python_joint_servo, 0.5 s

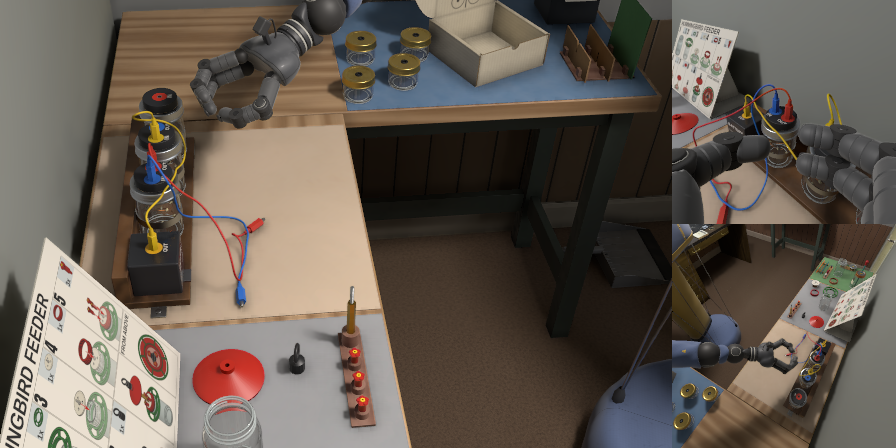R joints 47 72 -72 94 3 -5 165, 926 -537 194, 90 28 -35, 30 -95 2, 24, tips 0 -24 159, 15 23 160, -15 23 160. Torso joints 839. Camera 1263 557 953, -34 -67 -66, -89 45 1
arm.servo_j([0.817, 1.252, -1.248, 1.638, 0.048, -0.082, 2.887])
arm.gripper.move(0.024)
arm.move_thumb(0.000, -0.024, 0.159)
arm.move_index(0.015, 0.023, 0.160)
arm.move_middle(-0.015, 0.023, 0.160)
torso.move(0.839)

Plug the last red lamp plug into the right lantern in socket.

arm.servo_j([1.146, 1.144, -1.349, 1.525, -0.786, 0.068, 2.781])
arm.move_thumb(0.000, -0.025, 0.158)
